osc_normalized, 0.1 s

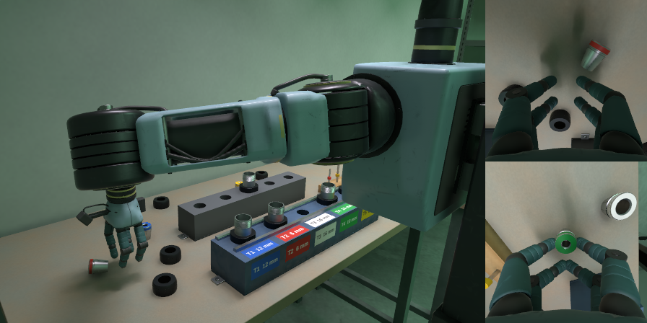R 344 -441 48, 0 0 -100, -94 35 0, 24, tips 19 -20 129, 19 20 130, -19 4 126, -19 -5 126. L 486 355 48, 0 0 -100, 100 0 0, 27, tips 19 22 131, 19 -21 131, -19 -21 131, -19 21 131. Base. Camera -198 625 490, 71 -63 -31, -66 -75 2

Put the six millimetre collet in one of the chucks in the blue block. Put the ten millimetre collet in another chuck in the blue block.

[0.001, 0.024, 0.114, 0.000, 0.000, 0.000, 0.83, 0.000, 0.000, 0.000, 0.000, 0.000, 0.000, 0.000, 0.000, 0.000, 0.000, 0.000, 0.000, 0.036, 0.044, 0.008, 0.000, -0.003, -0.084, 0.26, 0.000, 0.000, 0.000, 0.000, 0.000, 0.000, 0.000, 0.000, 0.000, 0.000, 0.000, 0.000, 0.000, 0.000, 0.000]
